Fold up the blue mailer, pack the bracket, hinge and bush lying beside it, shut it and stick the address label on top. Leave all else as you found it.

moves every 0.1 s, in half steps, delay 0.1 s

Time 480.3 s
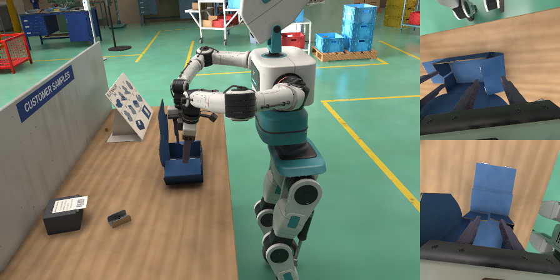C525 R459681636500600500600500504055e486598705 L464667576480596520501521402064e515587499

R500516494 L483516457537504487500
R500518496 L487526459537506489500
L492538469535506489500
L495548488535506489500
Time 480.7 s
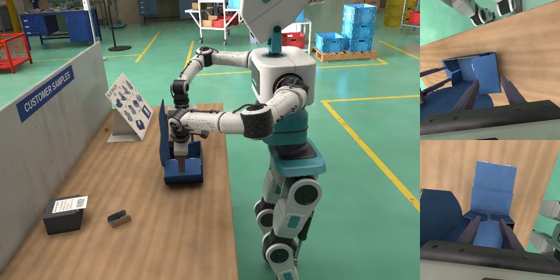C525 R459681635499600500600501504055e486598704 L461670566491586550501550413064e526597490

L497560516527504492500e487536507
L497562540514502495500
L496530552498502498500
R500516498 L496496552486500499496
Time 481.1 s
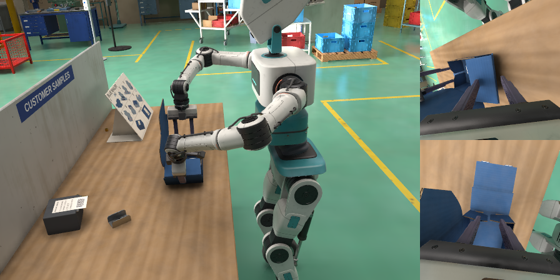C525 R459681635500600500600500504055e486598704 L461682570498577563503563423064e524606491

L498484550478500498500
L498488548474500498500
L497496540472500500500
L497502532472500500500e454458546
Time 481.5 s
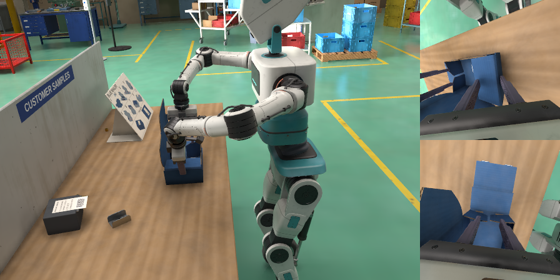C525 R459681635500600500600500504055e486598703 L460679581499587549503549413060e515601497

L498512524470500502500
L499520518466500503497
L499524510465498509500
L500524504469498515497
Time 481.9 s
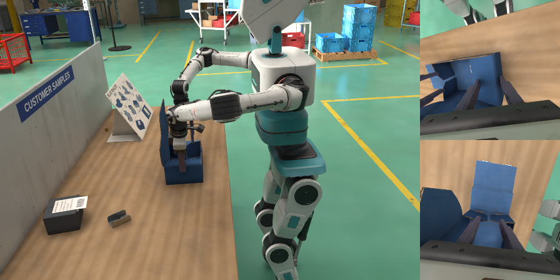C525 R459681635500600500600500504056e486598703 L460682585496597526503526403058e505592509

L502524502474498520500
L502526502478498524493
L504528498482496529500
L506530500487498531490
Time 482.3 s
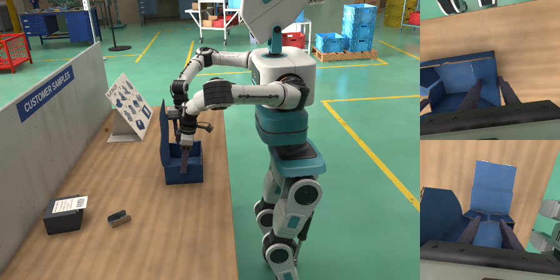C525 R459681635500600500600500504056e486598703 L460686584478597504502505400049e500585519

L506528497491498533491e489520511
L508526497497500534491e492546495
L509522485499500534500e502562472
L506514474501500532500e511562465
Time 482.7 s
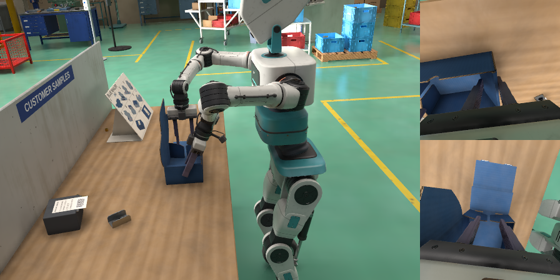C525 R459681635500600500600500504056e486598703 L461690583453588498503499400040e497588522

L504506480500500520500e510540475
hold
L498502498498498500468
hold
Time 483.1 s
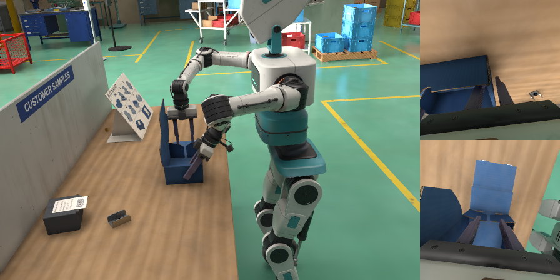C525 R459681635500600500600500504056e486598703 L462691580442582498503500400022e499597517

hold
hold
hold
R502490500500512500460
R506466497498524500460
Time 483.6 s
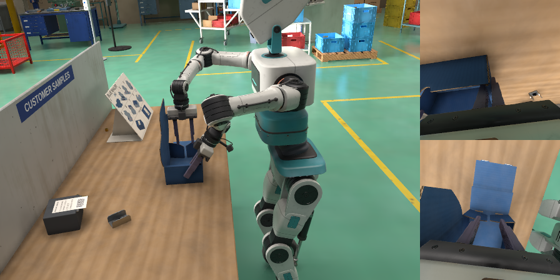C525 R459681635500600500600500503056e486598703 L462691579442582498504500400009e499597517

R511458491496532500460
R515468483494534498500
R518480477496536498460
R518488475496536498474e499486492
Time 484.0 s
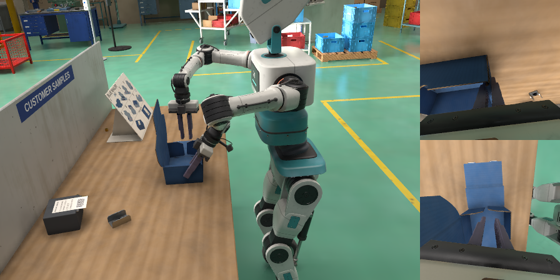C525 R462673632501600497598498479017e486596705 L462691580442582498504500400009e499597517

R516492471496536498500
R513494467494536498500
R509496465494536498500
R503498466496536498500
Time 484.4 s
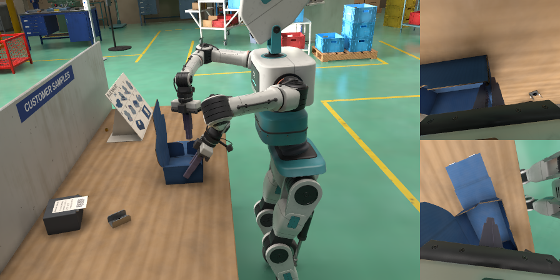C525 R465671626501600493588496453000e486594702 L462691580442582498504500400009e499597517

R497498466496536498500
R495498465494536498500
R493498465494534498500
R491498465496534498500
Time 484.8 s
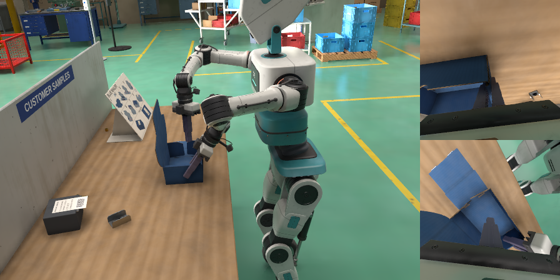C525 R465671618501599490572492431000e484594698 L462691580442582498504500400009e499597517

R493498465496536498500
R491498465494536498500e496494478
R491498465494536500500
R491498467496536500500
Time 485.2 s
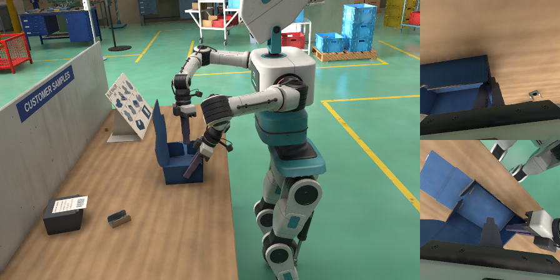C525 R463670610499599486550489414000e483594692 L462691580442582498504500400009e499597517

R491500467496536498500
R491500465494536498500
R491500465494536498500
R491500463496534500500
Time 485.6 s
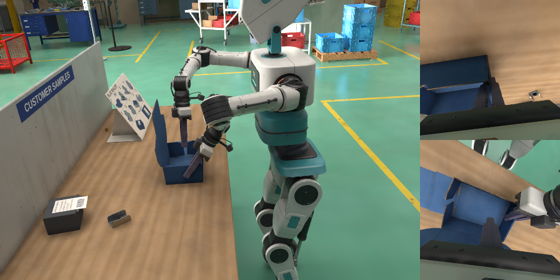C525 R461670603496599484524485404000e482594687 L462691580442582498504500400009e499597517

R486500453496528500500
R481500438498520500500e499500442
R478508422498510500500e501504418
R477518418
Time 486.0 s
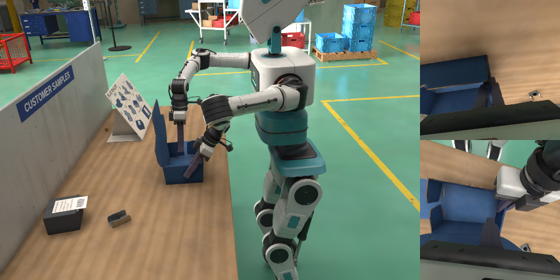C525 R457670591494598483506483402000e481594677 L462691580442582498504500400009e499597517

R485532441500500500500
R492542469
R497540492
R502534502
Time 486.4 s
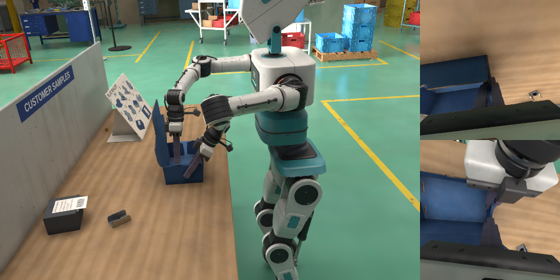C525 R455678580495598483505483402000e483599662 L462691580442582498504500400009e499597517

R503534506
R507548511
R509552511
R509556513
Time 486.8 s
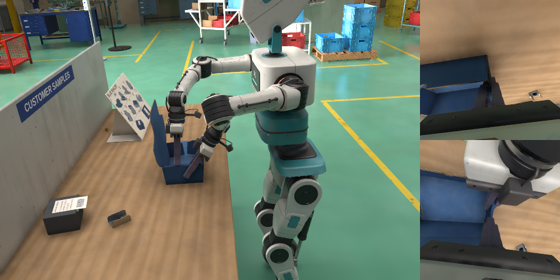C525 R455678580493598480505480402000e482601663 L462691580442582497504499400009e499597517

hold
hold
R505538506
R500520502
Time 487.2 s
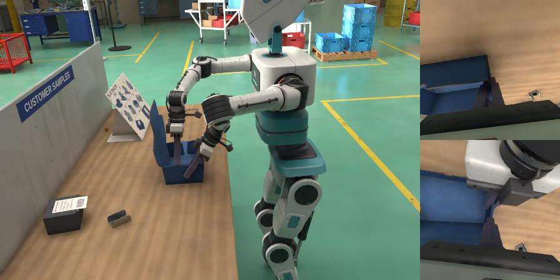C525 R455678580493598479505479402000e482601664 L462692580442582497504499400009e499597517

R498508500506500498500
R496500500 L498500500500500500508
R496498500
R498500500
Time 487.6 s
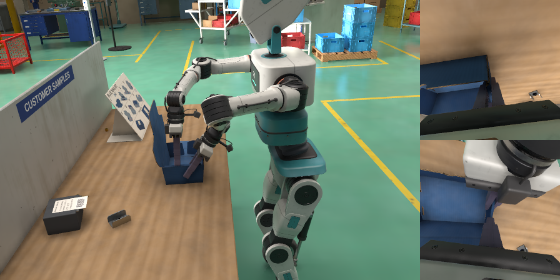C525 R454678580494598482505482402000e483601662 L462691580442582498504500400009e499597517

R502510502e500496500
R504522504
R507538507
R511552509
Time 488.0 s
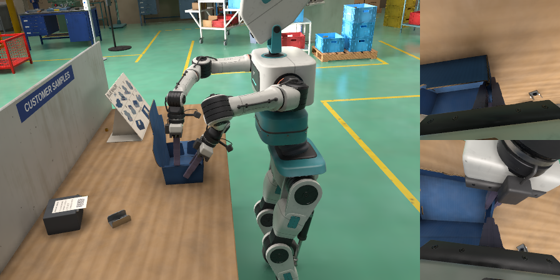C525 R454678580493598481505482402000e482600662 L462691580442582498504500400009e499597517

R513564511
R515574513
R517580513
R496504498500500500510 L496504498
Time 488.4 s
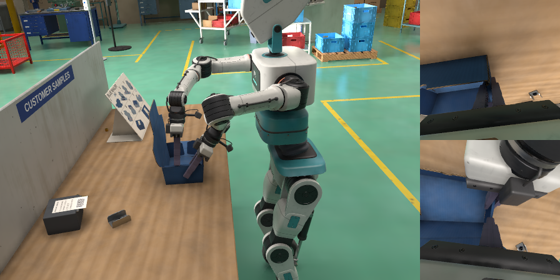C525 R454678580492597478505479402000e482601665 L462692580442582497504499400010e499597517

R496504498500500498505
R494506496500500500500
hold
hold
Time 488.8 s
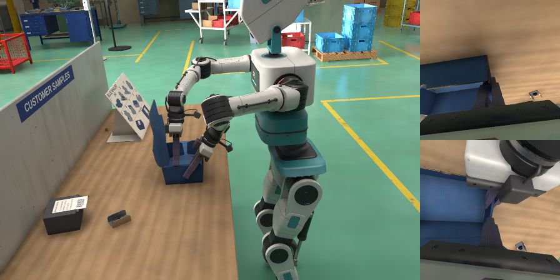C525 R454678579492597477504478403000e482602665 L462692580442582498503500400009e499597517

R498498502494498498540
R492492503484496497540
R484492503474496498540
R482498505466496497500e496528568
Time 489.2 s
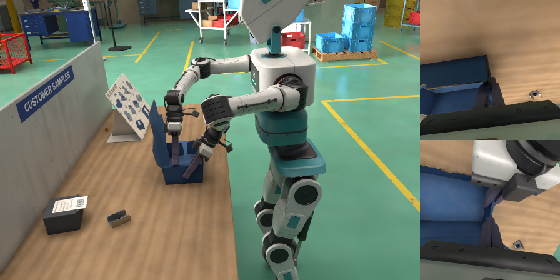C525 R452677580494595470506470405000e482603669 L462692579442582498503500400009e499597517

R483512509464496497500
R487524509466498499524
R492528499474500500500
R493526489486500499500
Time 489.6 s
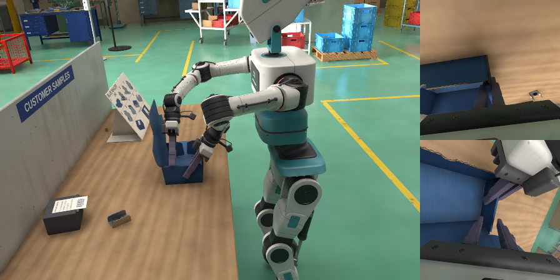C525 R449681581496585447507447415040e482611684 L462692579442582498503500400009e499597517

R495526484494500500500
R499524484
R499514490
hold
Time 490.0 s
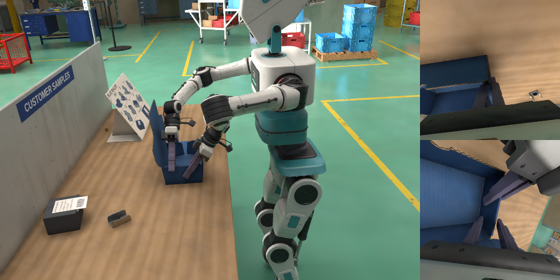C525 R449686578497582443507443418040e483618684 L462692579442582498503500400009e499597517

hold
R500500502500500500481
hold
R500502500
hold
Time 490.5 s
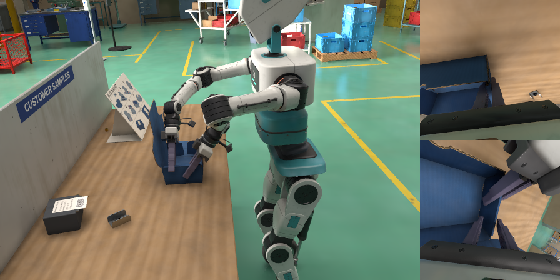C525 R449686578496582443507443418035e483618683 L462692579442582498503500400009e499597517

R500504502
hold
R500504502500498500496
hold
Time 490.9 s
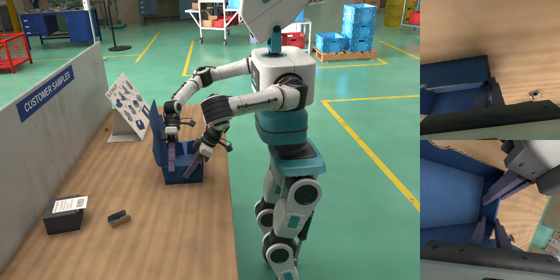C525 R449685578496582443507443418024e483618683 L462692580442582498503500400009e499597517

hold
R500504502500500500500 L498502498500500500525
hold
hold
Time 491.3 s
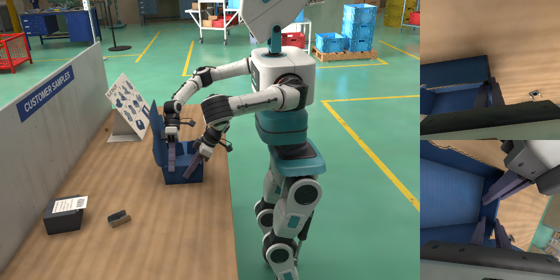C525 R449685578496582443507443418024e483617683 L462692580442582498503500400009e499597517

hold
hold
L500502500
L500498500498502500518
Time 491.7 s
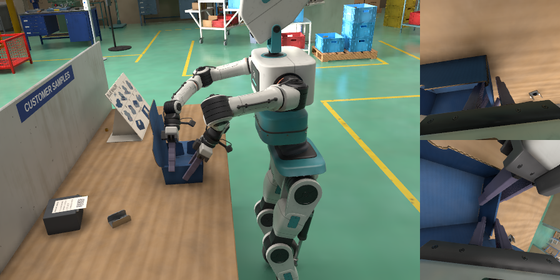C525 R449685578496582443507444418024e483617683 L461692579442582498503500400034e499597517

L503484492488510497500e504494494
L505470486476520496500e504482494
L505464492464536497500
L502462504454548498500
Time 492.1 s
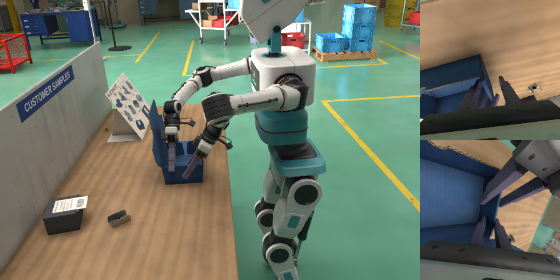C525 R449685578496582444507444418023e483617683 L462687577443582494492487401052e499595516

L499462512450552496500
L497464514450554494500
L495476514449556490500e489444561
L497490516447558488500e490448571
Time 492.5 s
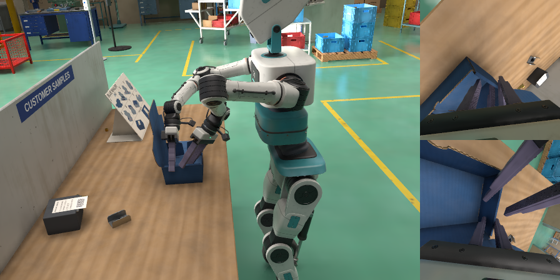C525 R449685578496582444507444418023e483617683 L462679580442580487454454424052e496583526

L497504518447554488500e486470571
L497512512451548488500e484506551
L498514506465536489500e488514525
L498512500481524492500
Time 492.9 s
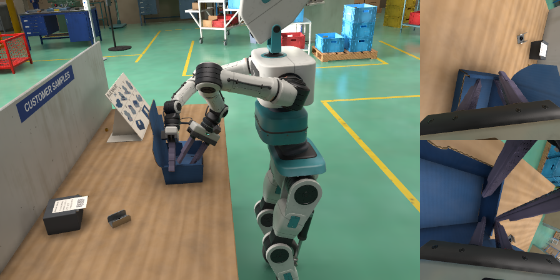C525 R449685578496582444507444418023e483617683 L461680583443579479427439468052e493578540

L498508496492512497500e498508494
L498504494e499514484
L501502492
hold
